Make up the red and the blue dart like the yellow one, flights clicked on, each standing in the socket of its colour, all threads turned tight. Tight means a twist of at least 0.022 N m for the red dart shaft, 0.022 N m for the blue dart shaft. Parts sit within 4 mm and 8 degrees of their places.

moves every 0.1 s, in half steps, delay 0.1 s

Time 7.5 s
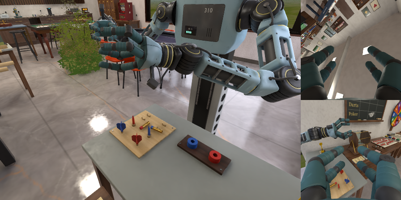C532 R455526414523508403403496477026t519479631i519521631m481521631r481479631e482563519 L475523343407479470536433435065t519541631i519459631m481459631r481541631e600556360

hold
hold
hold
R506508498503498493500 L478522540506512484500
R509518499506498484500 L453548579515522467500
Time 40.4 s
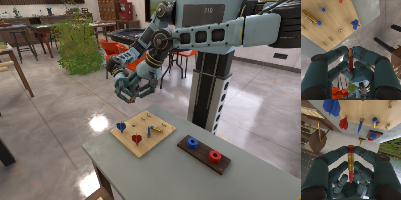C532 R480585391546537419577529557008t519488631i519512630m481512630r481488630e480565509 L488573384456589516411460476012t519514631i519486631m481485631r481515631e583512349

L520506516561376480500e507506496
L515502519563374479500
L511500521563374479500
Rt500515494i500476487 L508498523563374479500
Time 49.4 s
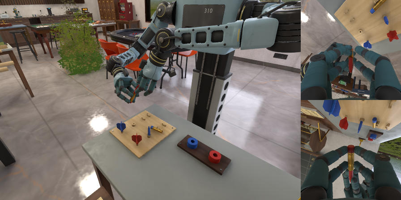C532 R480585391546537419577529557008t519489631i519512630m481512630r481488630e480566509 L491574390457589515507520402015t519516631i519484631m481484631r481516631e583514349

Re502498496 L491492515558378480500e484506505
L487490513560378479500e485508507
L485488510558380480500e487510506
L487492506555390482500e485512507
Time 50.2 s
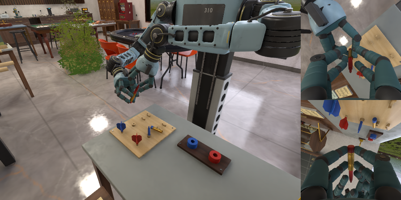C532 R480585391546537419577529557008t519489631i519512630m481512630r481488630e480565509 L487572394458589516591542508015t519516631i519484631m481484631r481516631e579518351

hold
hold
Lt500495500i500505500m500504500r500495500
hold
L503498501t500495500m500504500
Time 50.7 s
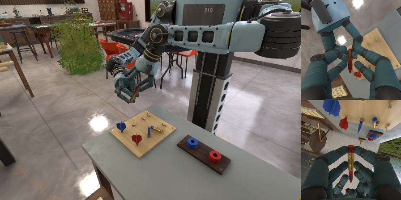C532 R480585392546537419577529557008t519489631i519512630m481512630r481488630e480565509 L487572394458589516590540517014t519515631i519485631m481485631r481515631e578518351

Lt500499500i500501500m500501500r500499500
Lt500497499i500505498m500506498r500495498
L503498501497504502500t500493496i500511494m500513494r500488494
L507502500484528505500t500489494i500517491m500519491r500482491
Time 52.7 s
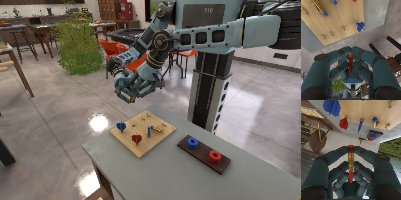C532 R480585392546536419577530557008t519489631i519512630m481512630r481488630e480566509 L488574385457589516416466458000t519507629i519494628m481489630r481510630e583513349

L497496499483534506500t500499500i500502499m500508497r500492497
Lt500504502i500496502m500501500r500498500
Lr500498499
Li500497501m500502499
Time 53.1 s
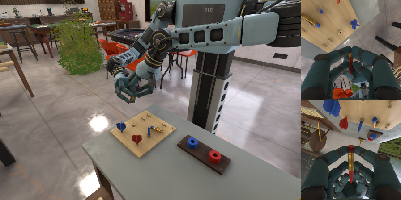C532 R480585392546536419577530557008t519489631i519512630m481512630r481488630e480566509 L487574384457589515410460481000t519508629i519494628m481489630r481511630e582512349

Lt500496498i500505498m500509496r500491496
Lt500491495i500512493m500516492r500484492
Lt500491496i500513493m500517492r500483492
L502500503t500496498i500507496m500512494r500487494
Lt500503501i500496501m500502499r500497499
Lt500504502i500495502m500501500r500498500
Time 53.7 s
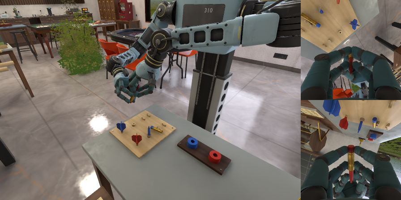C532 R480585392546536419577530557008t519489631i519512630m481512630r481488630e480566509 L487574384457589515411459481000t519507628i519495628m481490630r481510630e582512349

hold
Lt500499500i500501500m500505498r500494498
Lt500493497i500509496m500512495r500487494
Lt500490495i500514493m500517492r500482491
hold
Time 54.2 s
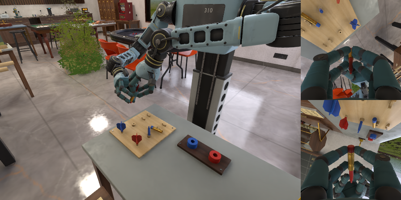C532 R480585392546536419577530557008t519488631i519512630m481512630r481488630e480566509 L487574384457589515411459481001t519509630i519492629m481489630r481511630e582512349

Lt500495498i500509496m500514494r500485493
Lt500501500i500501500m500506497r500493497
Lt500508502i500491502m500498500r500502500
Lt500510502i500488503m500495501r500505501
L504500502506488498500t500508502i500490503m500495501r500505501
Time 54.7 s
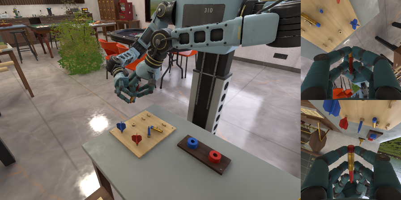C532 R480585392546536419577530557008t519489631i519512630m481512630r481488630e480566509 L487574384457589515411459481004t519511629i519491629m481488630r481512630e582512349

L509502504517464494500t500504501m500495501r500504501
L512504504531436490500t500501501m500498501r500502501
L515504509543414485500e506504498
L515504512549402483500t500499500i500501500e503504498
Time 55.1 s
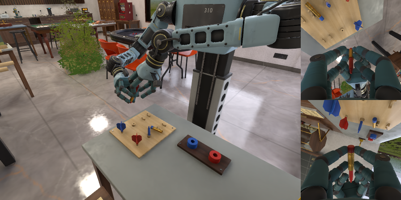C532 R480585391546536419577529557008t519489631i519512630m481512630r481488630e480566509 L488574385456589515416466457017t519517631i519484631m481484631r481516631e583512349

L514502515550396482500r500499500e502502499
L512502516548400482500
L511500517544408484500
L507500512535430488500
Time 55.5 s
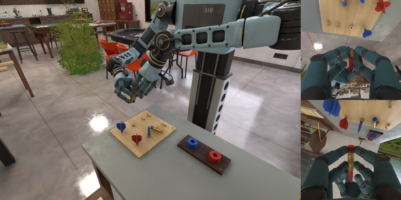C532 R480585391546537419577529557008t519489631i519512630m481512630r481488630e480565509 L490575387457589515455493411015t519516631i519485631m481484631r481516632e584513349

hold
L504498502510484496500
hold
hold
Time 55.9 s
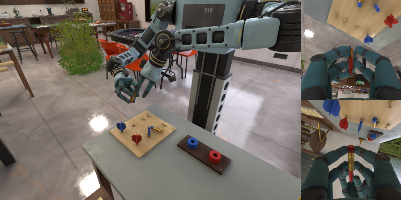C532 R480585391546537419577529557008t519489631i519512630m481512630r481488630e480565509 L491575388457589515477506403015t519516631i519485631m481484631r481516632e584514349

Rt500517492
Lt500495500i500504500m500506500r500494500
hold
Lt500495500i500505500m500506499r500494499
Lt500495500i500505500m500501499r500499499
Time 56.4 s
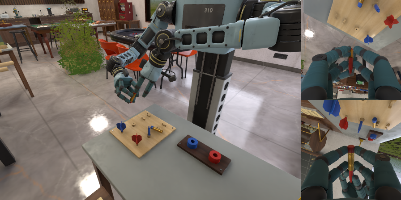C532 R480585391546537419577529557008t519489631i519512630m481512630r481488630e480565509 L491575388457589515477506403008t519512631i519488631m481488632r481512632e584514349

Lt500495500i500505500
Lt500495500i500505500
Lt500496500i500505500m500501500
Lt500498499i500504498m500506498r500494498
Lt500498498
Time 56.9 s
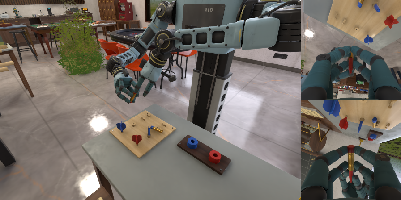C532 R480585391546537419577529557008t519489631i519512630m481512630r481488630e480565509 L491575388457589515477506403000t519506632i519493632m481487631r481512631e584514349

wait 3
Rt500513494i500482492m500482491r500516492
Rt500504499i500494498m500494498r500506498
Rt500499500i500501500m500501500r500499500
Rt500497500i500503500m500503500r500497500
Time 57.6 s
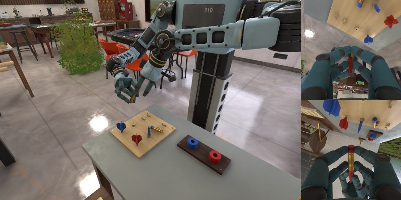C532 R480585391546536419577529557009t519488631i519513631m481513630r481488630e480565509 L491575388457589515477506403000t519506630i519493630m481488631r481511631e584514349

Rt500495500i500504500m500505500r500495500
Rt500491500i500508500m500508500r500492500
Rt500493500m500506501r500494501
Rt500496500i500504500
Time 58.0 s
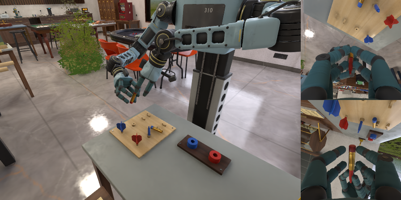C532 R480585392546537419577529557023t519481631i519519631m481519631r481482630e480565509 L491575388457589515477506403000t519506630i519493630m481488631r481511631e584514349

Ri500501500m500501500 L503500501
Ri500499500 L507504493
L516508480500496500500
L538512462504484495500
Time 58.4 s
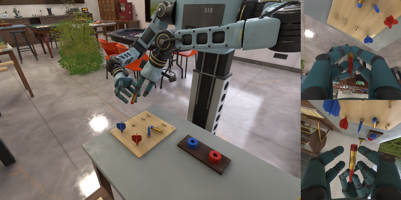C532 R480585392546536419577529557027t519479631i519522631m481521631r481479631e480565509 L491575388457589515477506403000t519506630i519493630m481488631r481511631e584514348

L558514446510468486500
L583512436517446475500e561492485
L600506434521424466500e569486485
L611502432520408461500e572480490
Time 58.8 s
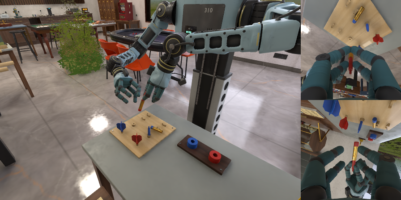C532 R480585391546536419577529557026t519479631i519521631m481521631r481479631e480565509 L499578380461591513493512401000t519506630i519493630m481488631r481511631e592514346

L616500433519400459500e571484493
L618500432515396460500e569484497
L618500435511394462500e568488499
L616502433507394462500e563488503
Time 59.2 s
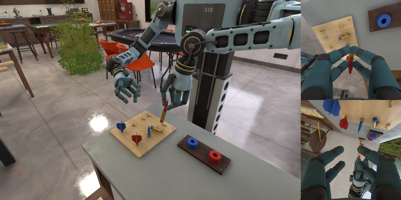C532 R480585391546536419577530557026t519479631i519521631m481521631r481479631e480565509 L518578368476597507549518415000t519506630i519493630m481488631r481511631e604511345

L616504436503398467500
L611510437499416472500
L607518442497440481500
L601528443499466487500
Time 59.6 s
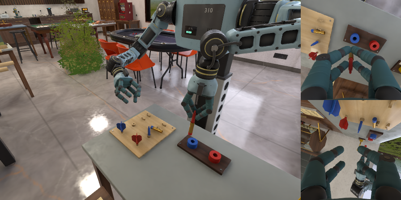C532 R480585391546537419577529557026t519479631i519521631m481521631r481479631e480566509 L540579355494600500592505461000t519506630i519493630m481488631r481511631e617510345

L593534448498484494500
L574532460
L551524472
L529512486
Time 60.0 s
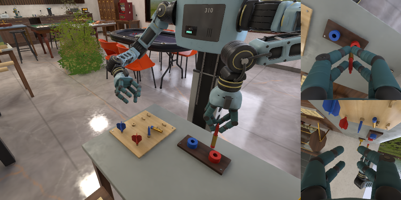C532 R480585391546537419577529557026t519479631i519521631m481521631r481479631e480566509 L555585347498600500596502471000t519506630i519493630m481488631r481511631e630513349

hold
hold
hold
hold
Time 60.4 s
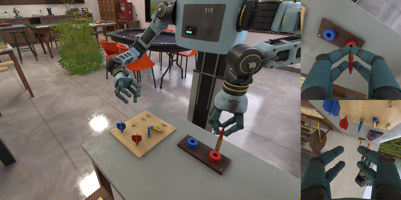C532 R480585391546537419577529557026t519479631i519521631m481521631r481479631e480566509 L557586345498600499596502471000t519506630i519493630m481488631r481511631e633513350

hold
hold
R499500503 L499498503
hold
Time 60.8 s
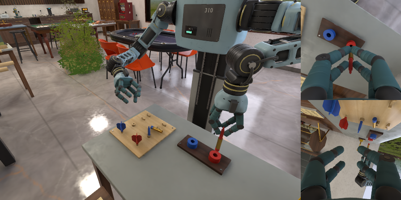C532 R480585391546537419577529557026t519479631i519521631m481521631r481479631e480566509 L557586345498600499596502471000t519506630i519493630m481488631r481511631e633513350

hold
hold
L501506502
L501514502502500499500
L499526503
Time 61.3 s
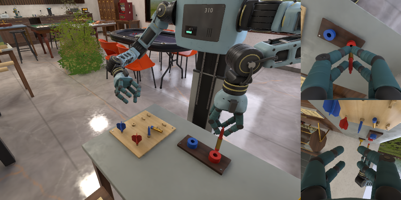C532 R480585391546537419577529557026t519479631i519521631m481521631r481479631e480566509 L557586345498600499596502471000t519506630i519493630m481488631r481511631e633513350

L499530503
L500530504
L502526503
L502526503
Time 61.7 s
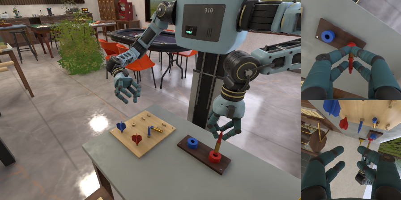C532 R480585391546537419577529557026t519479631i519521631m481521631r481479631e480566509 L557591345499600500596501471000t519506630i519493630m481488631r481511631e631515349

L502528503
L501526502
L501520502e491500496
L501512502
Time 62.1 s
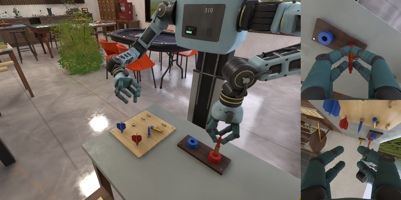C532 R480585391546537419577529557026t519479631i519521631m481521631r481479631e480565509 L557596346499600500596501471000t519506630i519493630m481488631r481511631e630516349

hold
hold
hold
R497496507493494511500 Lt500499500i500502499
R495494510486488526500 Lt500507501i500494501m500497500r500503500
